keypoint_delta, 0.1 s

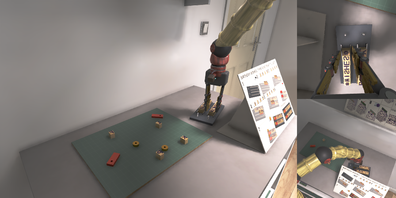R 307 385 775, 1 100 0, -83 0 56, 34. Base. Camera 445, 0 40 91, 100 1 0

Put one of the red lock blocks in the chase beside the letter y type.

R485490500502500505495500493 B500500500
